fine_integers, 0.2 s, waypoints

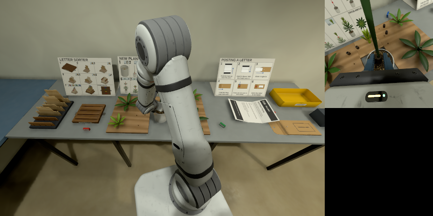R 541 -5 135, 55 -48 -68, -66 -75 -1, 25. Base. Camera -1 130 739, 63 -17 -75, -26 -97 0
54140,-485,13526,24799,-9415,10837,2484,0,0,0

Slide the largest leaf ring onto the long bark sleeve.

51771,818,15789,24796,-9336,10851,2484,55,0,-2
